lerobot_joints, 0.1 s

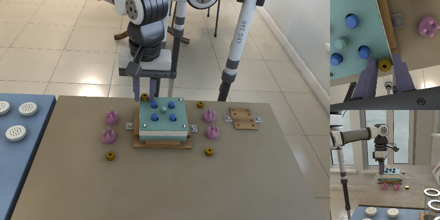R joints 67 93 -79 126 -81 96 -140, 622 -23 66, 0 1 -100, 35 -94 -1, 24. Torso joints 515. Base. Camera 1074 155 489, -70 -19 -69, -33 94 8
{"j1.pos": 66.8, "j2.pos": 93.1, "j3.pos": -79.3, "j4.pos": 125.9, "j5.pos": -80.8, "j6.pos": 96.4, "j7.pos": -140.5, "grip.pos": 22, "t1.pos": 515.0, "forward.pos": 0.0, "left.pos": 0.0, "turn_left.pos": 0.0}

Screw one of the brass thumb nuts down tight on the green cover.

{"j1.pos": 66.6, "j2.pos": 92.4, "j3.pos": -78.8, "j4.pos": 125.9, "j5.pos": -81.1, "j6.pos": 97.3, "j7.pos": -152.8, "grip.pos": 10, "t1.pos": 515.0, "forward.pos": 0.0, "left.pos": 0.0, "turn_left.pos": 0.0}
